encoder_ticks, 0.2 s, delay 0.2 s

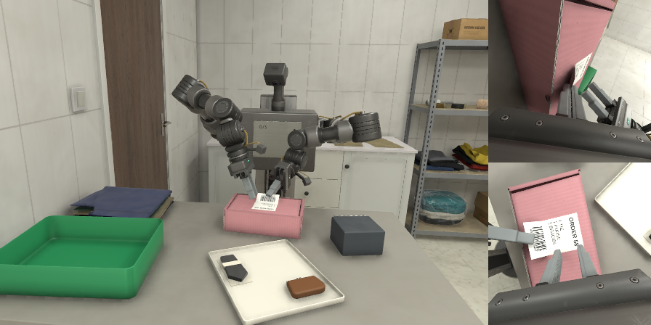R joints 122 14 -124 84 -41 35 -92, 614 -69 118, 7 37 -93, 99 -11 3, 29. L joints 103 12 -103 127 -66 -60 91, 542 -15 90, 78 -44 -44, 47 -5 88, 0. Torso joints 607. Base. Camera 1676 5 504, -96 -9 -26, -10 99 2
3435,2213,633,3000,1577,2448,998,29,3219,2181,877,3492,1301,1371,3081,0,607,0,0,2048

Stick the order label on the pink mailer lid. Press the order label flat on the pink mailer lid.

3388,2167,645,2981,1589,2407,1021,29,3218,2181,877,3491,1301,1371,3080,0,607,0,0,2048
